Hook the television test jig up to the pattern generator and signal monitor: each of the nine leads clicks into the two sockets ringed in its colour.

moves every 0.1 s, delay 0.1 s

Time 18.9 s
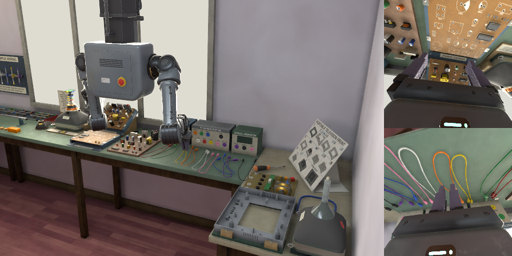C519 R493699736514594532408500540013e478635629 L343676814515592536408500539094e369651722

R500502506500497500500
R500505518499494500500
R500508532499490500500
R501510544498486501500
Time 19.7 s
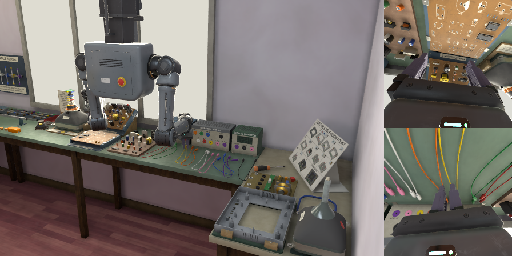C519 R493706763503595531400500510013e470649657 L343676814515592536408500539094e369651722

R500516521499492500500
R500523510
R501524502
R500520500
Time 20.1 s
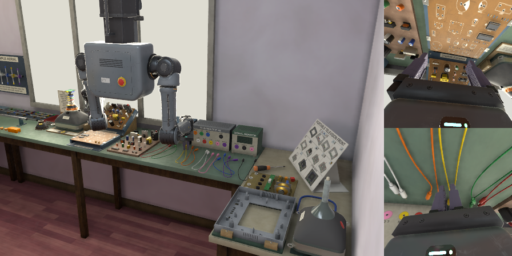C519 R493714771500596529400500500013e474651668 L343676814515592536408500539094e369651722

R500512500
hold
R500501500
R500501500500500500487
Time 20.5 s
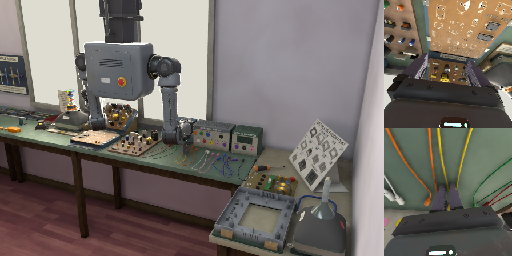C519 R493718771500596529400500500013e477651668 L343676814515592536408500539094e369651722

hold
hold
hold
hold
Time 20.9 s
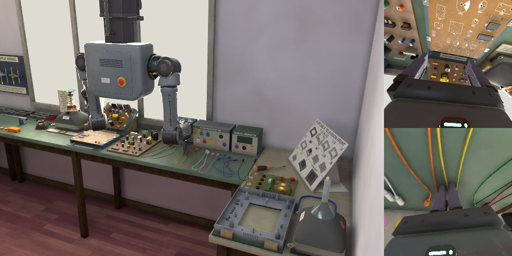C519 R493719771500596529400500500004e477651668 L343676814515592536408500539094e369651722

hold
hold
hold
R499497493
R499494487
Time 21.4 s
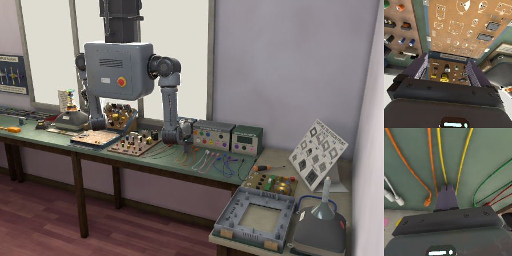C519 R493719771500596529400500500002e477651668 L343676814515592536408500539094e369651722

R498496482
R497499482
R498500482
R498500482
